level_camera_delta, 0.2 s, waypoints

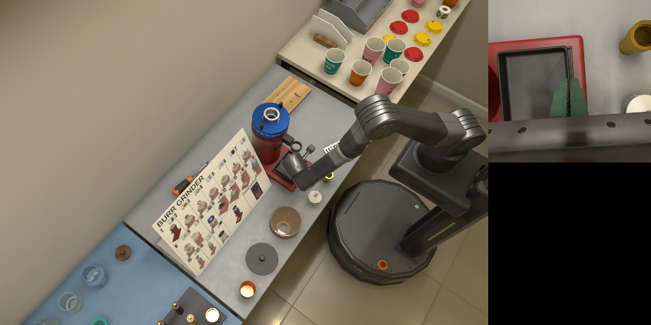R 271 1389 714, 26 90 35, 80 0 -60, 2. Base. Camera 1450, 3 88 47, 100 -3 0

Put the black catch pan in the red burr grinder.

R499505500500500500498
